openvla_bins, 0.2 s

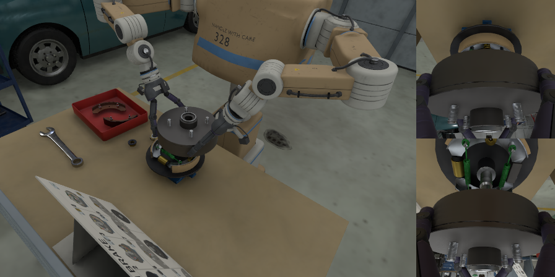R -124 -56 893, 34 86 38, 57 -51 64, 126, tips 0 -76 145, 0 77 145. L -7 3 837, -48 44 76, -56 52 -65, 126, tips 0 76 146, 0 -79 144. Base. Camera 744, 8 -75 -65

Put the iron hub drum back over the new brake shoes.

128 128 128 128 128 128 246 128 128 128 128 128 128 128 128 128 128 128 128 249 128 128 128 128 128 128 128 109 117
